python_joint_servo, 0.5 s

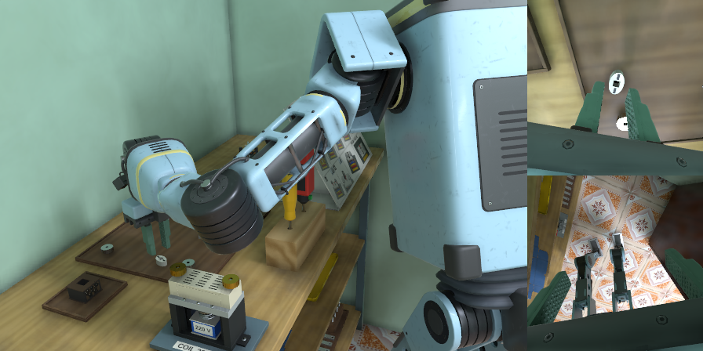R joints 101 37 -57 131 -76 115 -85, 330 -157 301, 0 0 -100, 0 -100 0, 110. L joints -36 45 58 109 66 -92 16, 159 632 52, 0 0 -100, 58 -82 0, 26. Torso joints 459. Base. Camera -723 545 572, 91 -15 -39, -18 -98 -4
right.servo_j([1.771, 0.650, -0.994, 2.292, -1.333, 2.011, -1.482])
right.gripper.move(0.110)
left.servo_j([-0.622, 0.793, 1.007, 1.911, 1.149, -1.604, 0.285])
left.gripper.move(0.026)
torso.move(0.459)
base.move(0.000, 0.000, 0.000)

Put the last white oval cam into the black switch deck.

left.servo_j([-0.614, 0.791, 0.980, 1.900, 1.135, -1.583, 0.286])
